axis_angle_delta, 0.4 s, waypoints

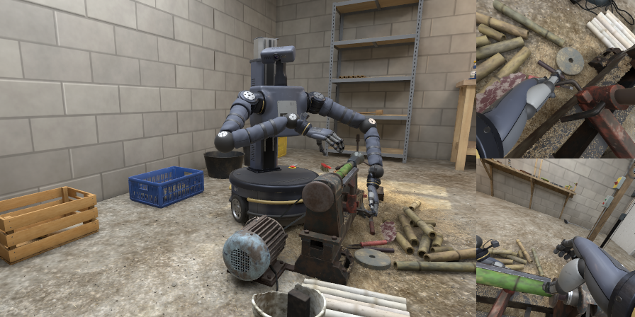R 475 -11 469, 16 47 -87, 87 35 35, 67, tips 15 6 124, 21 88 126, 4 88 125, -12 89 122, -27 91 108. L 453 208 154, -32 -71 -62, -83 -10 55, 0, tips 65 -95 80, 23 -71 102, 5 -84 111, -13 -78 106, -31 -69 91. Base. Camera 1440 -953 679, -88 44 -19, 45 90 0

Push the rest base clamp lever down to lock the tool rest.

right position: 0.1 0.0 -0.1; rotation: -0.44 0.90 -0.03 0.2; thumb: 0.0 0.0 0.0; index: 0.0 0.0 0.0; middle: 0.0 0.0 0.0; ring: 0.0 0.0 0.0; little: 0.0 0.0 0.0
left position: 0.2 -1.1 -1.3; rotation: -0.64 0.48 -0.60 2.7; thumb: 0.0 0.0 0.0; index: 0.1 -2.0 0.4; middle: 0.0 0.0 0.0; ring: 0.0 0.0 0.0; little: 0.0 0.0 0.0
base: 0.0 0.0 0.0
